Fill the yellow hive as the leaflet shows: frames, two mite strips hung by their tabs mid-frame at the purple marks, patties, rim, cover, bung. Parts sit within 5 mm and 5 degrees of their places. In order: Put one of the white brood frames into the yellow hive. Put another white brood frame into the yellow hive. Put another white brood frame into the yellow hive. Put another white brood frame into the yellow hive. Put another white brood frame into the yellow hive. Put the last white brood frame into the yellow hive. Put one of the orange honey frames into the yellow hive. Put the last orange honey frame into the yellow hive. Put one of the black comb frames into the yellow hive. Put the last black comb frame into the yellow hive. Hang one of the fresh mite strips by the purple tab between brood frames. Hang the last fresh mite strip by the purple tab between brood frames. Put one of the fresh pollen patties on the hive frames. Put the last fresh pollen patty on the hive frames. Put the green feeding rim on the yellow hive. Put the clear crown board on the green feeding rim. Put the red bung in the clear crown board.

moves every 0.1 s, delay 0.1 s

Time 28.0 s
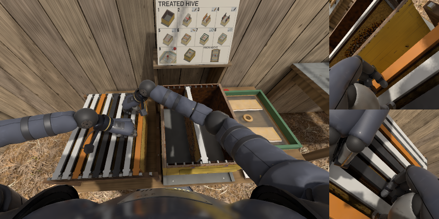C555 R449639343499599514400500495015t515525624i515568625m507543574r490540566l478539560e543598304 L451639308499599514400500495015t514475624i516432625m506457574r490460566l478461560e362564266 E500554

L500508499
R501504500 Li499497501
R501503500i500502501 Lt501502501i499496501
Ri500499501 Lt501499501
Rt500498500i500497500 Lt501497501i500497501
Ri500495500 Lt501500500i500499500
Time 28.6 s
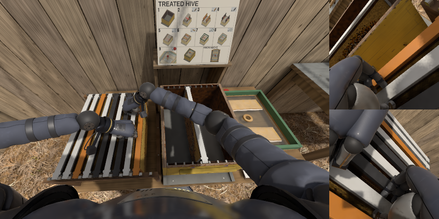C555 R449641343499599514400500495012t515528624i515566626m507543574r490540566l478539560e544598304 L451641308500599514400500495012t515473624i515435625m506457574r490460566l478461560e362565267 E500554

Ri500495500 L500502500t501484495i502515495m500500499r500500499l501499499
Rt501515496i502485495m500501499r500500499l501500499 Lt503469487i505531486m500500497r500500497l501500497
Rt504531488i506471486m500500497r500500497l501500497 Lt505459479i508540478m500500497l501500497
Rt506542479i509460476m500500497 Lm500500497r500500497l501500497
Rm500500497r500500497l501500497 Lt505460479i507539478m500500497r500500497l501499497
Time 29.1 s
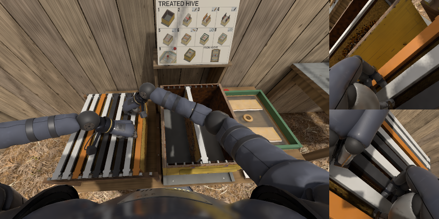C555 R449642343499599514400500495009t515529623i515563625m507543572r490540564l479539558e544598304 L451642308500599514400500495008t515469624i516437624m506457571r490460563l479461557e363565267 E500554

Rm500500497r500500497 Lm500500497
Rm500500497l500500498 Lm500500497r500500497l500500498
Rt505540480m500500497r500500497l500500498 Lm500500497l500500498
R501500500 L501500500m500500497r500499497
R501496500i509459476m500500497r500501497l500501498 L501496500
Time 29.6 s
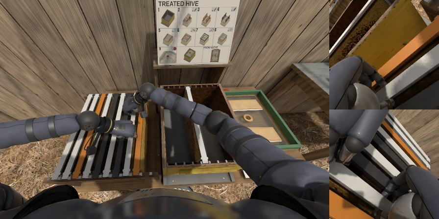C555 R449642343499599514400500495008t515530623i515563625m507544567r490540560l479539554e544598304 L451642308499599514400500495008t515469624i516436624m506457566r490460559l479460553e363565267 E500554

R500491500 L501490500m500499498r500499498l500499499
R500481500m500500497r500501498l500501498 L501481500
R500471500 L501471499
R500460499 L501462499m500499499r500499499l500499499e496485495
R500449498t505539480m500501499r500501499l500501499 L501451499e496480495
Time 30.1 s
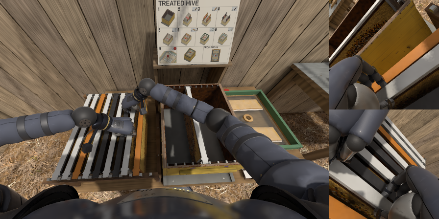C555 R450634343499599514400500495008t515531623i515564625m507544564r490541557l478541552e544596305 L451634308499599514400500495008t515469624i516436625m506456564r490459557l478459552e362563265 E500554

R500443499 L501444499
R500442499 L501442498r499498499
R500442498r499502499e499466515 L501442498
R500441498e500460516 L501442499
R501441499e499460514 L501442499
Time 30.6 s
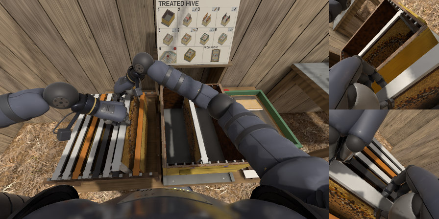C555 R449606342499599514400500495008t515531623i515564625m507545563r490543556l478542551e544583312 L451605308499599514400500495008t515469624i516436625m506455563r490457556l478458551e360554262 E500554

R501442499e499456513 L501443499
R501444499e499457510 L502445499
R503448500e500459507 L504449500
R510459500e507466505 L511458500
R520470502e516477503 L520470501
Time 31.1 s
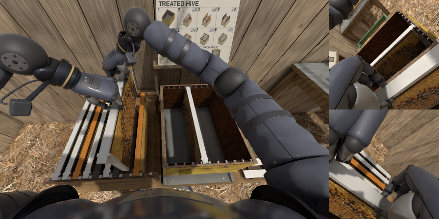C555 R450578343499599514400500495008t515531623i515564625m507545563r490543555l478542551e544561318 L452578308499599514400500495008t515469624i516436625m506455563r490457556l478458551e361546264 E500554

R534483504e527493501 L534483503
R545491505e536503499 L545491505
R553497506e541506497 L552496506
R556498506e544507494 L556497506
R556498505e544508491 L556498505
